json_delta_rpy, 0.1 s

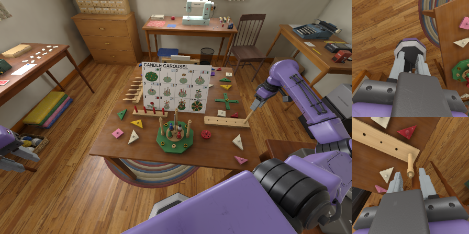R 374 -600 930, 0 0 -100, 12 -99 0, 38. L 402 329 1050, 0 0 -100, 50 -87 0, 27. Base. Camera 119 -29 1424, 56 -24 -79, -39 -92 0

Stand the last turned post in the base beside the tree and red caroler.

{"right": {"position": {"x": 0.2, "y": 0.2, "z": -6.0}}}
